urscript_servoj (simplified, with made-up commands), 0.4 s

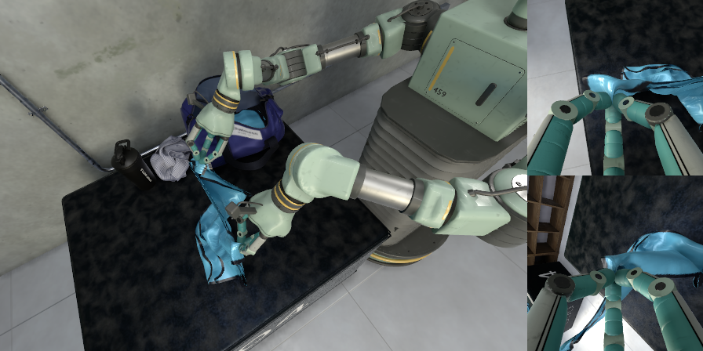R joints 75 27 -43 76 77 -107 -110, 736 -245 328, 64 2 -77, -76 13 -63, 0, tips 0 -9 144, 5 5 146, -8 2 148. L joints 96 8 -90 60 -135 77 -36, 750 9 313, 62 -12 -77, 20 -93 30, 0, tips 0 5 147, 9 -7 147, -3 -4 148. Torso joints 215. Camera 766 204 834, -22 -50 -83, -85 52 -9
right: servoj([1.3063, 0.4774, -0.7525, 1.3345, 1.3443, -1.8728, -1.9157])
right: rq_move(255)
right: set_thumb([0.000, -0.009, 0.144])
right: set_index([0.005, 0.005, 0.146])
right: set_middle([-0.008, 0.002, 0.148])
left: servoj([1.6808, 0.1419, -1.5701, 1.0529, -2.3511, 1.3399, -0.6338])
left: rq_move(255)
left: set_thumb([0.000, 0.005, 0.147])
left: set_index([0.009, -0.007, 0.147])
left: set_middle([-0.003, -0.004, 0.148])
set_torso([0.215])

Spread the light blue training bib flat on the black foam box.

right: servoj([1.3834, 0.4206, -0.7345, 1.1382, 1.0235, -1.4468, -2.2307])
right: rq_move(180)
right: set_thumb([0.000, 0.018, 0.125])
right: set_index([-0.029, -0.017, 0.111])
right: set_middle([0.030, -0.018, 0.109])
left: servoj([1.6809, 0.1452, -1.4903, 0.9763, -2.5408, 1.0547, -0.4998])
left: rq_move(164)
left: set_thumb([0.000, -0.028, 0.122])
left: set_index([-0.027, 0.016, 0.111])
left: set_middle([0.035, 0.020, 0.107])
